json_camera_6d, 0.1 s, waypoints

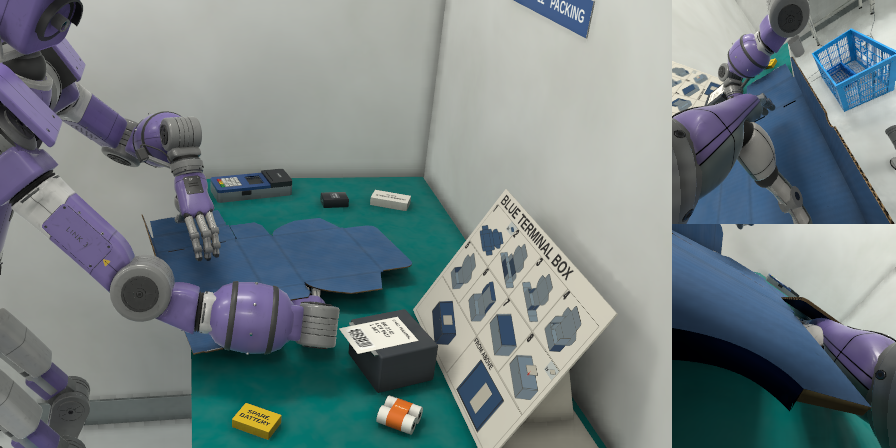R -71 218 1490, -10 66 74, -6 -75 66, 28, tips 55 104 74, 27 141 100, 4 153 102, -18 145 98. L -294 39 1547, -6 89 45, -43 -43 79, 96, tips 15 36 106, 21 -129 107, 4 -130 108, -13 -131 104. Base. Camera 1646, 6 -89 -45
{"right": {"position": [-0.071, 0.218, 1.490], "rotation": [-0.993, -0.015, -0.115, -0.065, -0.751, 0.658], "gripper": 0.028, "thumb": [0.055, 0.104, 0.074], "index": [0.027, 0.141, 0.100], "middle": [0.004, 0.153, 0.102], "ring": [-0.018, 0.145, 0.098]}, "left": {"position": [-0.294, 0.039, 1.547], "rotation": [-0.900, 0.141, -0.412, -0.431, -0.429, 0.794], "gripper": 0.096, "thumb": [0.015, 0.036, 0.106], "index": [0.021, -0.129, 0.107], "middle": [0.004, -0.130, 0.108], "ring": [-0.013, -0.131, 0.104]}, "base": [0.000, 0.000, 0.000]}

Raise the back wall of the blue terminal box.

{"right": {"position": [-0.072, 0.218, 1.490], "rotation": [-0.994, -0.013, -0.108, -0.062, -0.748, 0.661], "gripper": 0.027, "thumb": [0.055, 0.104, 0.075], "index": [0.026, 0.143, 0.097], "middle": [0.004, 0.153, 0.102], "ring": [-0.018, 0.145, 0.098]}, "left": {"position": [-0.294, 0.037, 1.537], "rotation": [-0.789, 0.226, -0.571, -0.611, -0.389, 0.690], "gripper": 0.096, "thumb": [0.015, 0.036, 0.106], "index": [0.022, -0.130, 0.107], "middle": [0.004, -0.130, 0.108], "ring": [-0.013, -0.130, 0.105]}, "base": [0.001, 0.000, 0.000]}
